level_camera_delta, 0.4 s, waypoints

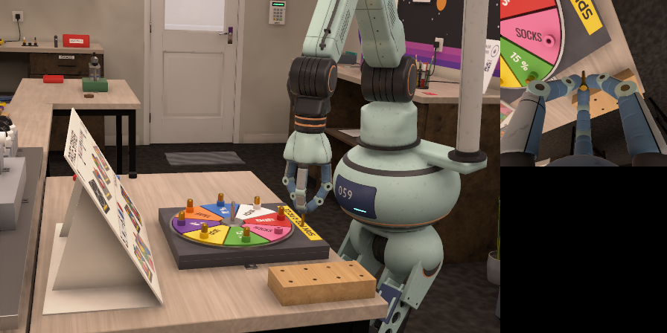R 124 379 1152, 0 100 -1, 69 0 -73, 7, tips 0 -12 146, 10 6 146, -10 6 145. Base. Camera 500, 1 26 97, 100 -5 0

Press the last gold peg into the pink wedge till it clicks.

R458510557501500500493t500513493i483491489m517491489 B500500500
